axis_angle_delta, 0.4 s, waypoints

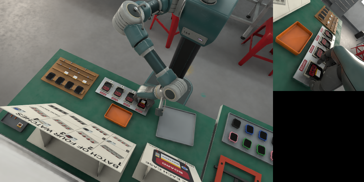R 516 -24 26, -1 0 -100, 11 -99 0, 31, tips 15 15 125, 15 78 126, 6 43 74, -10 40 66, -21 39 60. Base. Camera 892 92 827, -45 -19 -87, -53 85 9

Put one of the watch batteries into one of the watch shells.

position: 0.0 0.0 -0.1; gripper: 2.4; thumb: 0.0 0.5 0.0; index: 0.0 -0.5 0.0; middle: 0.0 0.0 0.0; ring: 0.0 0.0 0.0; little: 0.0 0.0 0.0
base: 0.0 0.0 0.0
